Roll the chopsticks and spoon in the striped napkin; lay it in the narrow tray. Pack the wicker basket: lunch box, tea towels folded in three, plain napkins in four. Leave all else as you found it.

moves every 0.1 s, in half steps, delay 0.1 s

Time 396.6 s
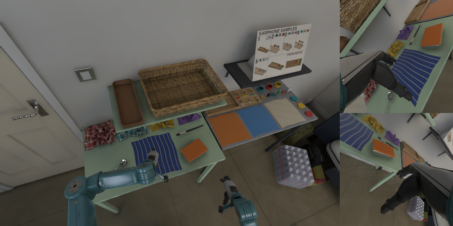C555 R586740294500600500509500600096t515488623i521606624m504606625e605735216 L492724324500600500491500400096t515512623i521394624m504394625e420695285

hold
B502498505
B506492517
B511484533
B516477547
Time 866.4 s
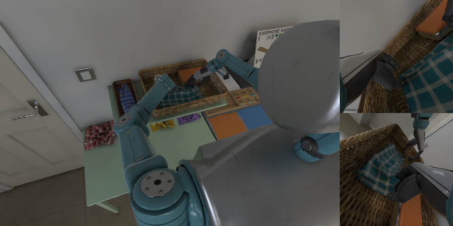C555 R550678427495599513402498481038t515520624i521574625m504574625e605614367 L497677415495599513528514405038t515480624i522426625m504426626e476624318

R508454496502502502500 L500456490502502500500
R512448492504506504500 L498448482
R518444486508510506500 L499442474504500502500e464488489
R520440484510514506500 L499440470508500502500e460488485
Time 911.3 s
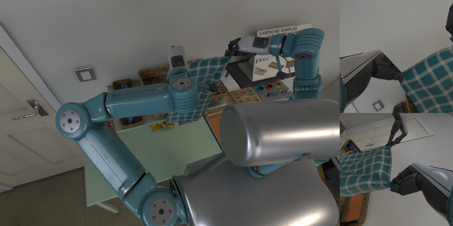C555 R564595387477574563406465506000t515542624i524555627m504546624e646617370 L513595369505573568525565428000t515463627i517450625m504455624e447600311

R504486504e500484498 L496482498e502506510
R506472502e500470496 L496470498e508504516
R506460502e496462498 L496458498e510496516
R506456502e494460500 L496454498e510490514
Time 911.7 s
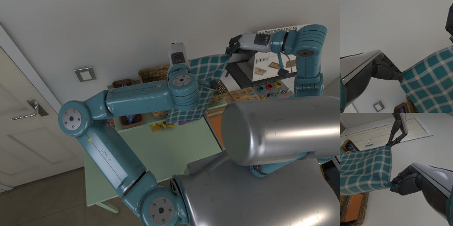C555 R564591387477574563406465506000t515542624i524555627m504546624e646614370 L513592369505573568525565428000t515463627i517450625m504455624e448600313

R504454502e496456498 L496452498e508482510
R504462504e500462496 L494460498e506482506
R504468504e502466496 L494466498e504484504
R504468504e502466498 L496466500e504482504
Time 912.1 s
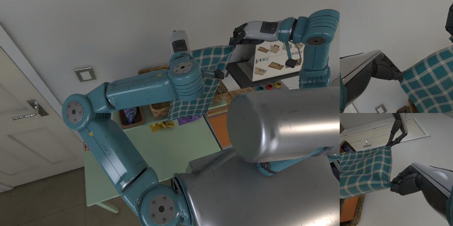C555 R564582387477574563406465506000t515542624i524555627m504546624e645606369 L513582369505574567525565428000t515463627i517450625m504455624e451596316

R506468504e502466496 L496466500e504480504
R506460504e500460498 L496458500e504476504
R506460504e500460498 L496458498e504476504
R504462504e502460498 L496460500e504476504
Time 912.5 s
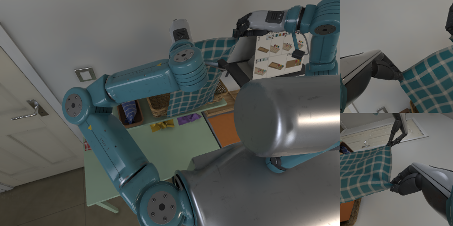C555 R564574387477574563406465506000t515543624i524555627m504546624e645598369 L513575369505574568525565428000t515463627i517450625m504455624e452591317

R504458504e500456498 L494456500e506474506
R504456504e500454498 L494454500e508474506
R504456504e500454498 L496454500e508476508
R504460504e502456498 L496456498e510478508
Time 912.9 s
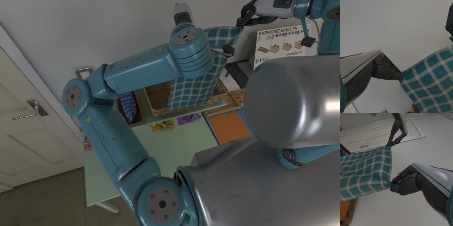C555 R564565387477574563406465506000t515543624i524556627m504546624e645589368 L513566369505574567525564428000t515463627i517450625m504455624e454586319

R506466504e504462498 L496464498e510484508
R506476504e504472498 L496474500e510494510
Le510506508
R504500504 L494496500
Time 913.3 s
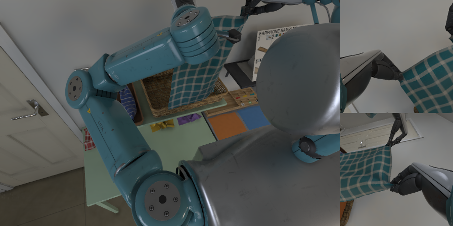C555 R564557387477574563406465506000t515543624i524555627m504546624e645581368 L513558369505574568525565428000t515463627i517450625m504455624e457582321

hold
hold
hold
L496498498
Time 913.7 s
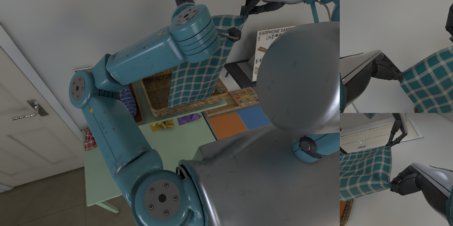C555 R564557387477574563406465506000t515543624i524555627m504546624e645581368 L513558369505574567525564428000t515463627i517450625m504455624e458583321

hold
hold
hold
hold
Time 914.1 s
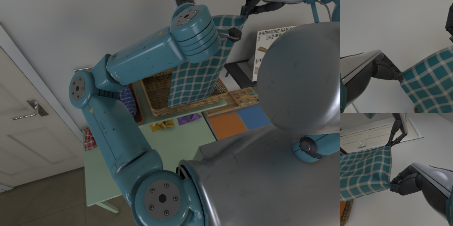C555 R564557387477574563406465506000t515543624i524555627m504546624e645581368 L513558369505574568525565428000t515463627i517450625m504455624e458583321

hold
hold
hold
hold
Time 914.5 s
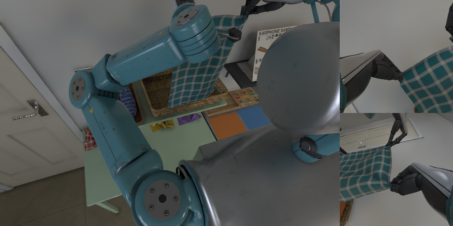C555 R564557387477574563406465506000t515543624i524555627m504546624e645581368 L513558369505574568525565428000t515463627i517450625m504455624e458583321

hold
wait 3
R500502516498500496500 L490500512e490500492
R495504530 L485500524498498500500e480490486
R489506542496502496500 L479502539e482494486
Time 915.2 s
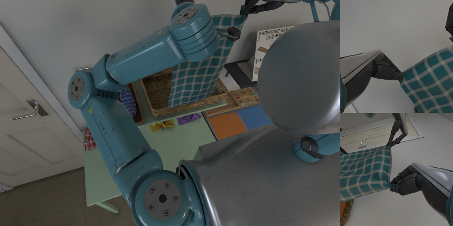C555 R564557389477575562406466506000t515543624i524555627m504546624e645581368 L512558371505574567525564428000t515463627i517450625m504455624e458583321

R485508548496502496500 L475504545498498500500e488504490
R485508552496502494500 L475504549498498500500
R487510550496502494500 L477504545498498500500
R491512538496502496500 L481506534498498500500
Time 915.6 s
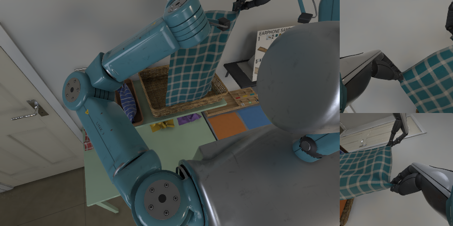C555 R560559398479577560405468508000t515543624i524556627m504546624e641582370 L509559380504575566525563426000t515463627i517450625m504455624e455582320

R495512526496502496500 L485508524498498498500
R500516514496502496500 L490514510498500498500
R504522504496500496500 L494520500496500498500
R508532498494500496500 L496526494496500498500
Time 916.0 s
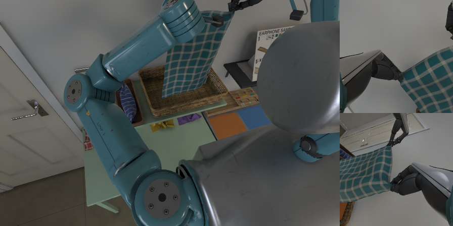C555 R558562402480580557405470509000t515543624i524555627m504546624e638582371 L507562384504577564526561425000t515463627i517450625m504455624e455584320

R510538494494502496500 L498534490494500496500
R510542490494502496500 L500540490494500496500
R510544490496500496500 L500542488494498498500
R510544490494500496500 L498542488494498498500
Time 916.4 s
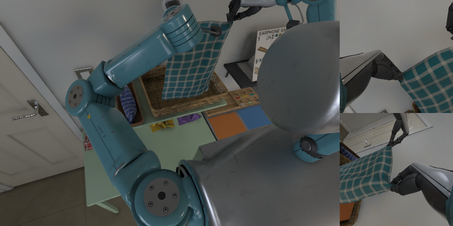C555 R559570400481582554405472510000t515543624i524555627m504546624e641586370 L508570383505579561527557423000t515463627i517450625m504455624e455588319

R512542492494502496500 L498540490494500498500
R510538492494502496500 L498536494494500498500
R510536492496500496500 L496534494496500496500e492514488
R508534494496500496500 L496532494496500496500
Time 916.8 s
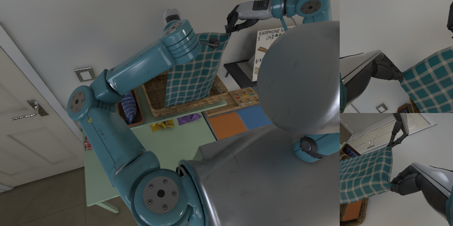C555 R560578397482585550404473512000t515543624i524555627m504546624e644591368 L509578381506582557528554420000t515463627i517450625m504455625e454593318

R506532496496500496500 L496530496496500498500
R504530506496502494500 L494526502496500498500
R502526514496502496500 L492522510496500498500
R499524524496500496500 L488522518496498498500
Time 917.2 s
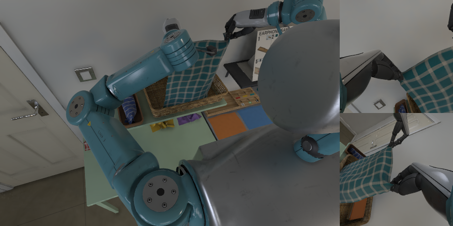C555 R560584397484586548404475512000t515543624i524556627m504546624e646594367 L509584381507583555528551419000t515463627i517450625m504455625e453596316

R497522530 L485520524
R495522534498500496500 L485520528498500498500
R495526536498502496500 L485522528
R493530536498502498500 L483526528498500498500
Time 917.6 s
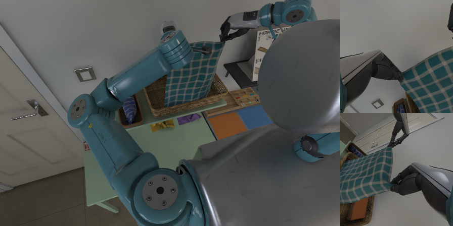C555 R559589402484587546404476513000t515543624i524556627m504546624e644596367 L507589386508584553529549418000t515463627i517450625m504455625e453599315

R493532536498500498500 L483528530496498500500
R493534538498500496500 L481532534
R493538542498502496500 L481536536498500498500e504528494
R491542546498502496500 L479540539e502526492
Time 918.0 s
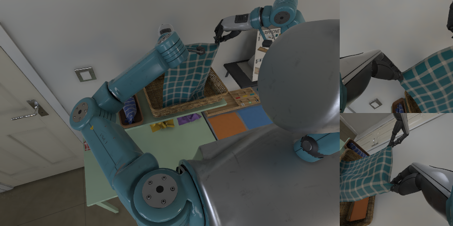C555 R556595410485588544404477513000t515543624i524556627m504546624e642599368 L505595392508586551529547417000t515463627i517450625m504455625e453602315

R491544546498500498500 L479540541498500498500e502522494
R491544546498500498500 L479540543e504518496
R493546546498502496500 L479542543498500498500
R491544546498502496500 L479540541498498498500
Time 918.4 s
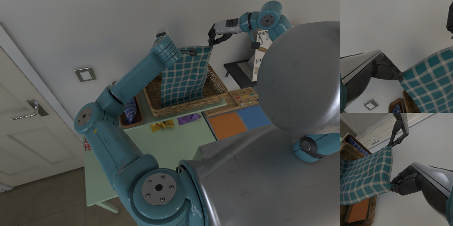C555 R553604419485589542403478514000t515543624i524556627m504546624e638602368 L502604401509587549529545416000t515463627i517450625m504455625e454607314

R491544544 L479540539498498498500
R493540542498500498500 L479538537
R495538540 L481534534498500500500
R495534534 L483530530
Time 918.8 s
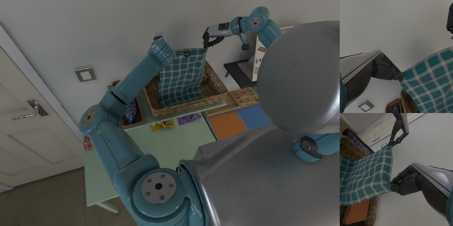C555 R550612427486590540403478514000t515543624i524556627m504546624e633604369 L499612409510587548530543415000t515462627i517450625m504455625e456610314

R499530530500500496500 L483526524
R501522524 L484520518
R500516518 L486514514
R504510510500502498500 L490508506
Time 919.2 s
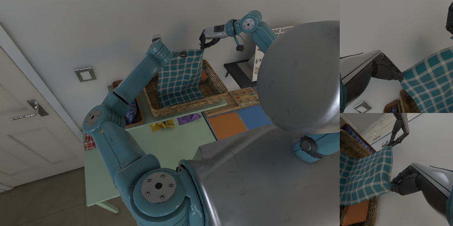C555 R548617432486591540403479514000t515543624i524556627m504546624e629606370 L497617414510588547529543414000t515462627i517450625m504455625e458611315

hold
hold
L492500500
hold
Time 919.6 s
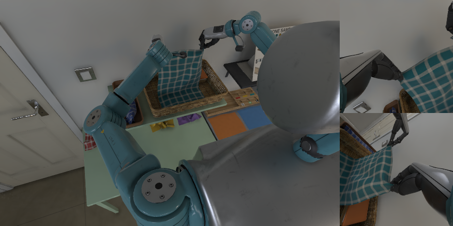C555 R548618433486591540403479515000t515543624i524556627m504546624e629606370 L497618415510588547529543415000t515462627i517450625m504455625e459612315

hold
hold
hold
hold
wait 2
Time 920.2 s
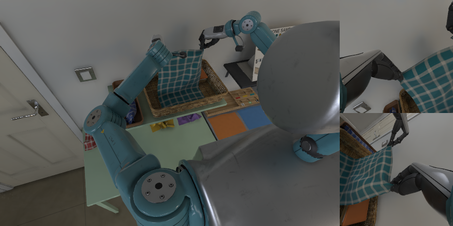C555 R548618433486591540403479515000t515543624i524556627m504546624e629606370 L497618415510588547529543415000t515462627i517450625m504455625e459612315

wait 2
R508508498 L494504494498498498500
R510514494498500496500 L496510488
R512518490 L498516484498500498500
R514520486496500496500 L498520480496500498500
R516524482 L497524478
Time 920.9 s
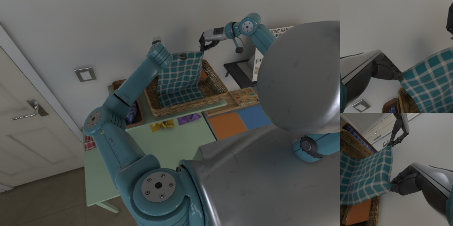C555 R549620431487591539403480515000t515543624i524556627m504546624e630607369 L498620413510588546530542414000t515462627i517450625m504455625e458613314

R518528480496502496500 L499526476496498500500e488508484
R517530478496502496500 L501530472496498498500
R517534476496500496500 L501532470494500498500
R519540470494500496500 L503538466494500498500
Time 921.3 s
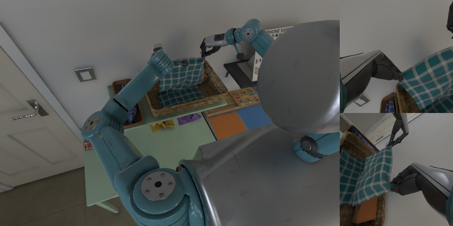C555 R551625426488592536403481516000t515543624i524556627m504546624e634610367 L499625408511589544531539413000t515462627i517450625m504455625e457616312

R521544465494500494500 L505542462494500498500
R523548461494500494500 L507546456492498498500
R523550459492500494500 L507548454492498498500
R523550457492500494500 L509548454492498496500
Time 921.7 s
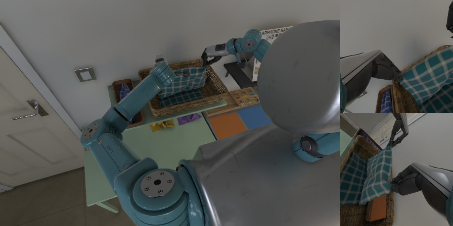C555 R554633418489594533403483516000t515543624i524556627m504546624e639614364 L502634400512591540531534411000t515462627i517450625m504455625e456621307

R523550459492500494500 L509550456492500496500
R523550459492500496500 L507548456492500498500
R521548461492502496500 L507544458492500498500e491516474
R519542468494500494500 L505540462494498498500e491512476
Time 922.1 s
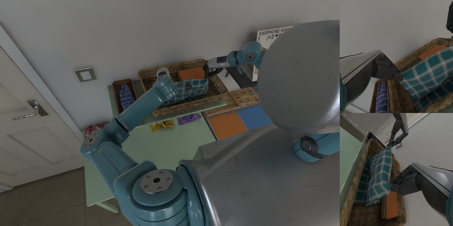C555 R557643408490596527402486517000t515543624i524556627m504546624e645618359 L505644391514593535531529410000t515462627i517450625m504455625e455626302

R519536474496500494500 L503534468494498498500
R516528480496500496500 L501526476
R514522486 L500520482496500498500
R510512494
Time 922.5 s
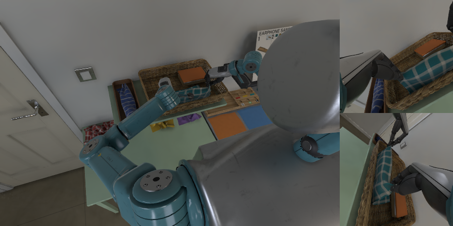C555 R559651402492597523402488517000t515543624i524556627m504546624e649621355 L508651384515594531532525409000t515462627i517450625m504455625e455629298

R508506500
hold
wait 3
R506510508 L492508502
R504518512 L490516508
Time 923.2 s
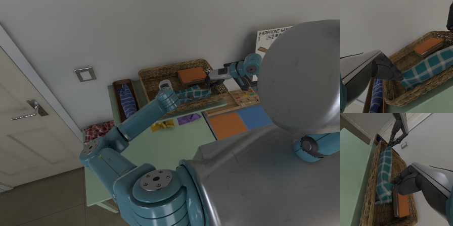C555 R560652400492597523402488517000t515543624i524556627m504546624e650621354 L508652383516594530532524408000t515462627i517450625m504455625e455630297

R504526516 L490522512
R504530520 L488526514
R503534522 L488528516
R503534522 L486530518
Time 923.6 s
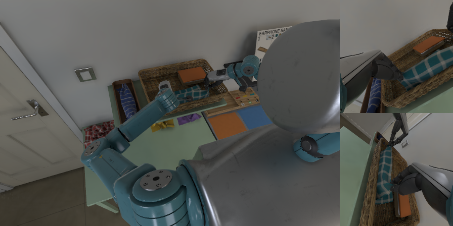C555 R559656403492597523402488517000t515543624i524556627m504546624e649623354 L508656385516594530532524408000t515462627i517450625m504455625e456631297

R501534524 L487530522
R499534528 L485530524
R497536532 L481532528
R497536534 L481534532
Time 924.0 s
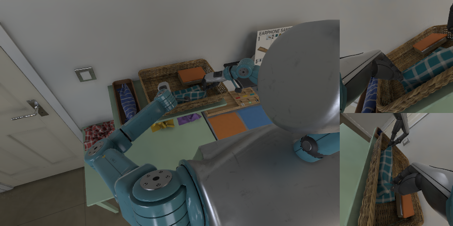C555 R558663407492597523402488517000t515543624i524556627m504546624e645625355 L507663390516594530532524408000t515462627i517450625m504455625e458632298

R497538536 L479536537
R497540538 L479536539
R495540540 L479536539
R495538540 L477536539e512496518
